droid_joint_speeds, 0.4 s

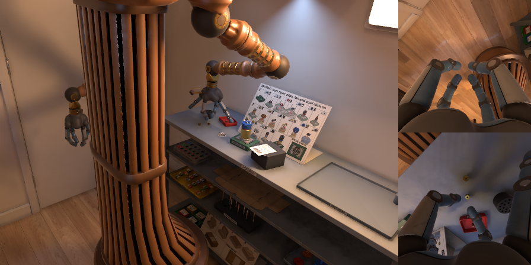R joints 8 63 -106 94 61 -78 82, 493 150 860, 0 0 -100, 98 20 0, 28, tips 0 -25 178, 144 0 160, 0 22 178, -146 0 157. L joints 44 44 127 102 -35 -76 20, -115 559 701, 0 0 -100, 99 17 0, 30, tips 0 25 179, 24 0 179, 0 -25 179, -25 0 179. Torso joints 483. Base. Camera -652 -1023 1589, 60 66 -45, 76 -65 5

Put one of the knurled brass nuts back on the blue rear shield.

[-0.01, -0.01, 0.00, -0.02, -0.01, 0.01, -0.01, 0.85, 0.000, 0.003, 0.002, -0.003, 0.000, 0.001, 0.000, 0.000, 0.000, 0.000, 0.000, 0.000, 0.00, 0.00, 0.00, 0.00, 0.00, 0.00, 0.00, 0.85, 0.000, 0.000, 0.000, 0.000, 0.000, 0.000, 0.000, 0.000, 0.000, 0.000, 0.000, 0.000, 0.000, 0.000, 0.000, 0.000]
